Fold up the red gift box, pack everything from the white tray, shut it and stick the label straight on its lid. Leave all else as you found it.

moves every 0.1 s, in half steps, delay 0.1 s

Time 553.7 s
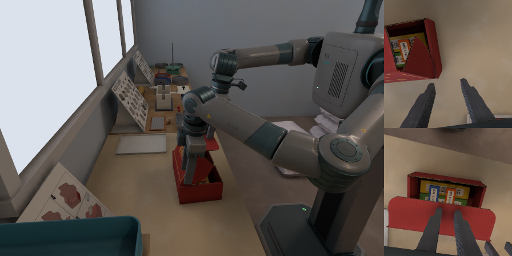C526 R517607446483599498518501402024e539552531 L496620405490599511518513403051e576570356

L481484630487502463500
L493492631490502471500
L507504632493502483500e448486625
R500510504498500504500 L521512611e472502579
R500526504499498510500 L526516572e489506535
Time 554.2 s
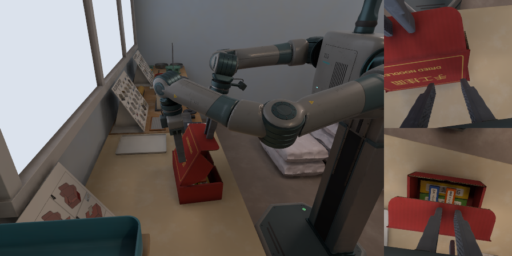C526 R517607446483599497518500402024e539552531 L493618430515599504518501402051e557563387

R502544506497498516500 L527514534e498504504
R504552506498500520500 L523512512500500500500e503500492
R507554507496500524500 L520512504e503500490
R507554507494500527500 L523514506
R507556507495500531500 L525518506
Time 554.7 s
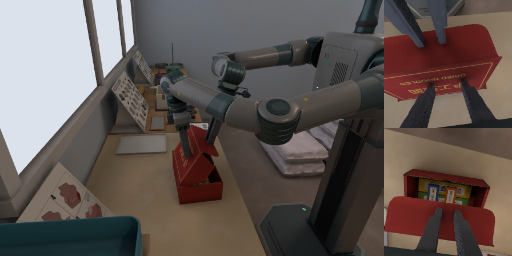C526 R518614446473596495519500402024e540557534 L497620439515599503518500402051e557563389

R507554507495500533500 L525520506
R507554507495500537500 L527522506
R507554507493500539500 L527526506
R509554507493500533500 L525528506
R513552507 L525532506
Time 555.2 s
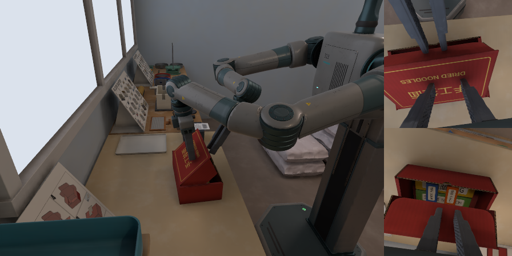C526 R521626447449586491519501402024e542568537 L502625440515599503518500402051e559567386

R515550507497502510500 L522532504
R517548507e508528501 L518532504500500502500
R515538507e506520501 L514526503
R510522505e504512502
R504508504
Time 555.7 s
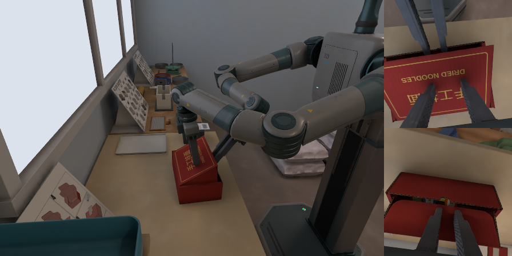C526 R524635448444582490518500402024e543573537 L506630441515599503518500402050e560571384

hold
hold
hold
R510498505 L504508502498500504486
R525498512500500502500 L508518501499500508500
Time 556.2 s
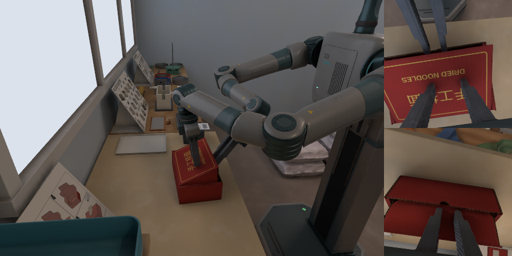C526 R525637448444582490518500402024e544574537 L506631441515599503518500402048e561571384

R551500540502496504500 L512530503497500512500
R570500570506492505500 L512536503497500514500
R564502595513482511500e499496564 L510540503497500516500
R543502605519474516500e498480568 L508536501497500514500
R523504606526468520500e496470575 L504530502499500510500
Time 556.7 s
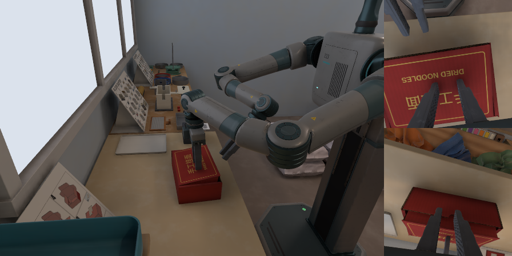C526 R535637459441580489524505403024e544576543 L508637441506600501518500402037e563575380

R515506605528466522500e498468574 L504522500499500506500
R513506603530466522500e500470572 L502514500
R512506599530466522500e500468570 L502502500
R512504597530466522500e504470568 L500472502
R510504596530466524500e505470564 L498440504502500500500
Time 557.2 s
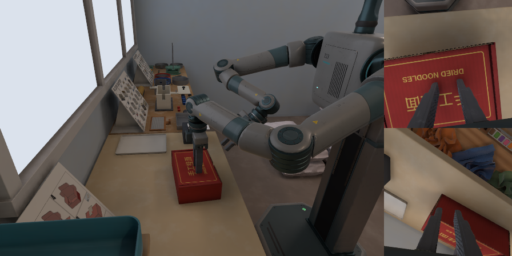C526 R538638480432572489544528415024e544570557 L508641441502600500518500402036e565578379

R512504593532468523500e505472558 L491412515508500503500
R512504593532470523500 L484404525516500505500
R511504589532470523500e520498567 L475410540525500508500
R507504588534472525500e531520584 L470418545529500508500
R503504588534474527500e544534595 L475444536523500506500
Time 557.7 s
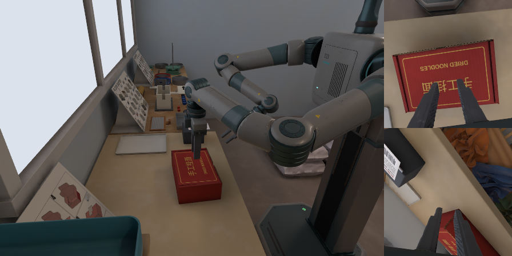C526 R540639498423563487555553435024e546566570 L505625446499600510518510402036e563572378

R501504586535476529500e552540598 L488468521
R495504585535480531500e558542597
R491504583535482531500e566542593
R487504579535486533500e568542589
R482504578535486535500e572536588
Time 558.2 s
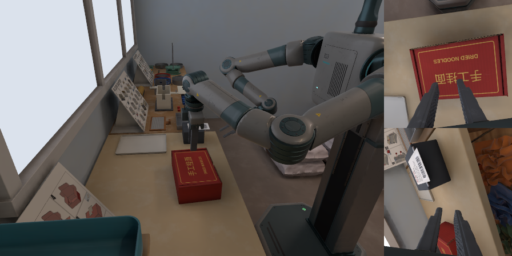C526 R539640516414550488550577460024e556573589 L502619449497598517518518403036e563571378

R480504576533488537500e575536584
R476502574533490537500e577532580
R476502572533490537500e576528572
R474502572533492537500e578526568
R474502570533492539500e578524564
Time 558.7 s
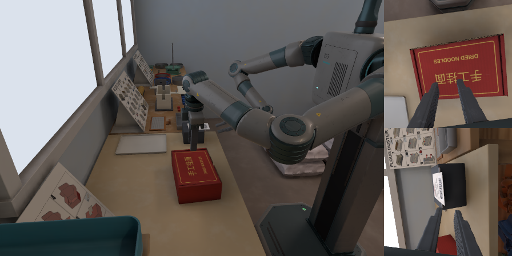C526 R534641531405529490531594484024e571581606 L502619450497598517518518403036e563571378

R478502568531492538500e575522556
R486500547522494526500e554512542
R494500527
hold
hold
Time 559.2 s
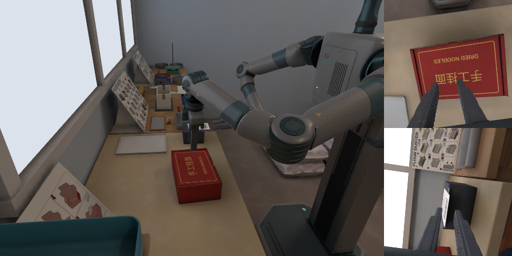C526 R530642542401512490512599501024e585584616 L502619450497598517518518403036e563571378

hold
hold
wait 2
R502498496
L504498498
hold
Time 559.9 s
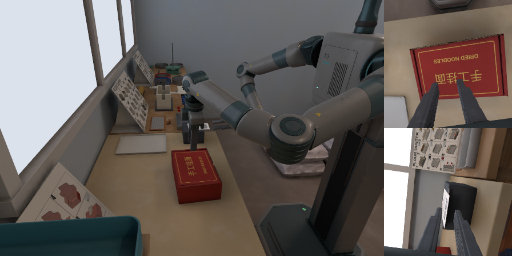C526 R530642542401512490512599501024e585584616 L502620450497598517518518403036e563571378

hold
L502498498
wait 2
R481498492e498504496
R461498485e498506494
R446498482e493504493
R449498486
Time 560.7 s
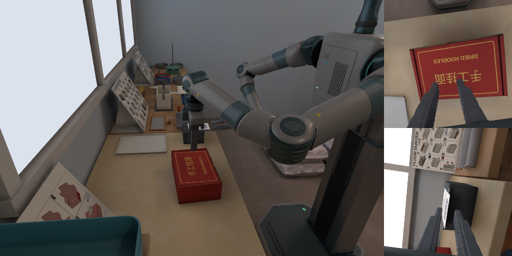C526 R528642541401512490512599501024e585585616 L502620449497598517518518403036e563571378

R467500493
R484498497
hold
hold
hold
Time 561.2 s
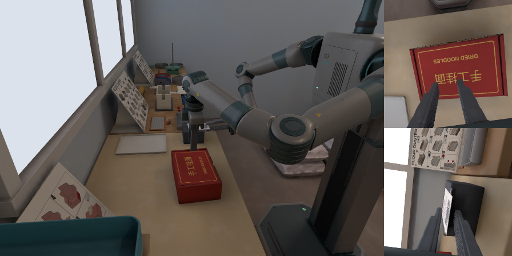C526 R521643539401512490512599501024e584585615 L502619449497598517518518403036e563571378

R502498498500500500476
hold
hold
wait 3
R504496500
R506486500
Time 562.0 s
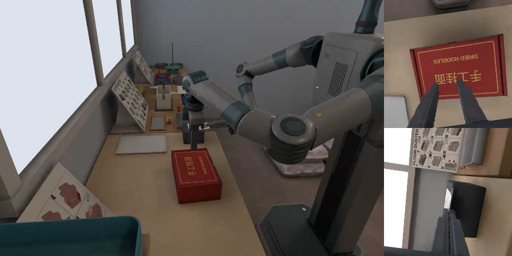C526 R521642539401511490511599501000e584585615 L503619449497598517518518403036e563571378

R508470499
R510452499
R514440501e501468518
R512436499
R510446499
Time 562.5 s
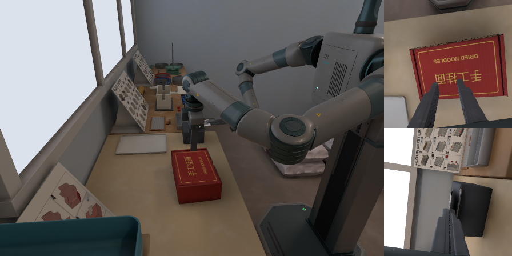C526 R522636539401512490512599501000e585582617 L502619449497598517518518403036e563571378

R506466498
hold
hold
R502496500500500502500
hold
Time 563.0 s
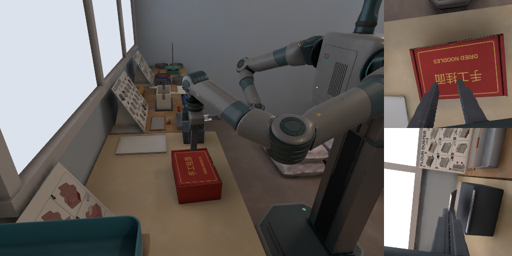C526 R523629539401512490512599501000e585579619 L502620449497598517518518403036e563571378

hold
R496498454
R491498410500498502500e444540432
R487496371500496502500e423554400
R486496361e423554390
